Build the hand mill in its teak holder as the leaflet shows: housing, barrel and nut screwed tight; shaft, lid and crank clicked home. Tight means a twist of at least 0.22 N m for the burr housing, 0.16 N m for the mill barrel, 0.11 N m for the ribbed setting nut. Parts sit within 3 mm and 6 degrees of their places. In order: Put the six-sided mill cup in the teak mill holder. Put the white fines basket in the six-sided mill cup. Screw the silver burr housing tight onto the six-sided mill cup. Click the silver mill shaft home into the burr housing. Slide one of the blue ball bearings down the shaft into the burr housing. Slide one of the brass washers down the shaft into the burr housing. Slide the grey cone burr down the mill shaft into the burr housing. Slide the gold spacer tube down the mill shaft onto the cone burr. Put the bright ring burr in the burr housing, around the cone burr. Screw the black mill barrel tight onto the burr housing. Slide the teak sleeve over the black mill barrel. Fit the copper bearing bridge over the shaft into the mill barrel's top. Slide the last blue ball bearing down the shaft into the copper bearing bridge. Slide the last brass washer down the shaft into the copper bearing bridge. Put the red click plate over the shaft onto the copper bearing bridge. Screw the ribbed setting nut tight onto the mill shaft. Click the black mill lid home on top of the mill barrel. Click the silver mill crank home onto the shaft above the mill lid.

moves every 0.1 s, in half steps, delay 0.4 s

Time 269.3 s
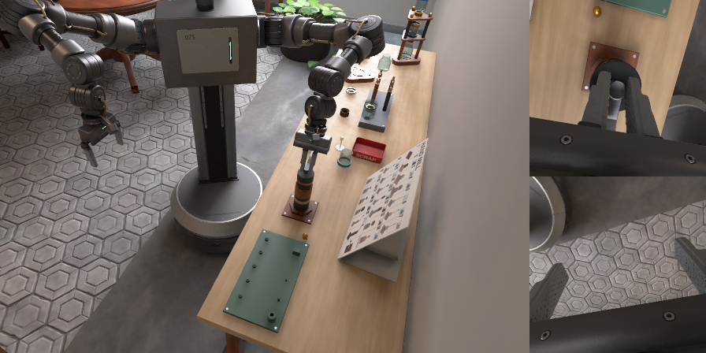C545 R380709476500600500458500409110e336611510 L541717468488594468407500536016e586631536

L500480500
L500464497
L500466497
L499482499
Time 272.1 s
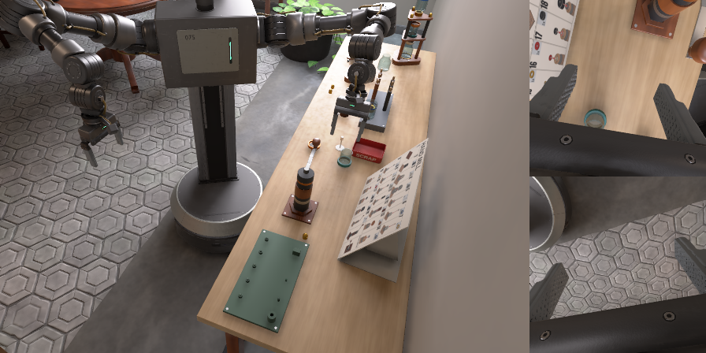C545 R380709476500600500458500409110e336611510 L575704499488594468407500536080e607635577

hold
hold
hold
hold
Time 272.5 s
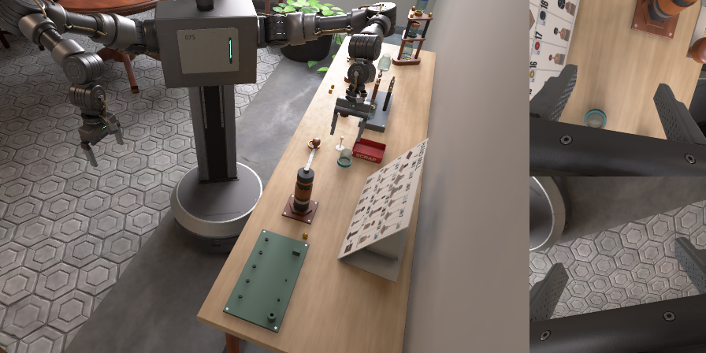C545 R380709476500600500458500409110e336611510 L576704499488594468407500536080e607635577

hold
hold
hold
hold
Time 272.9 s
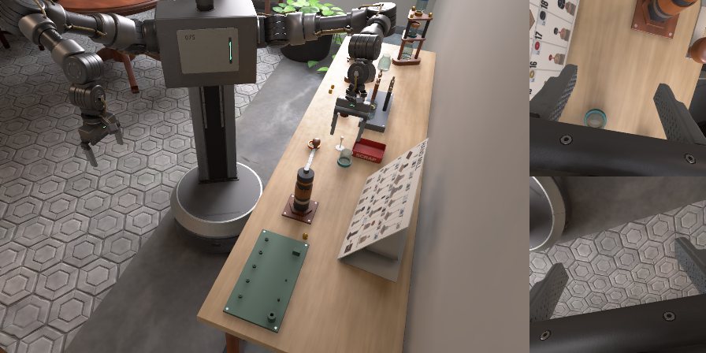C545 R380709476500600500458500409110e336611510 L576704499488594468407500536080e607635577

done
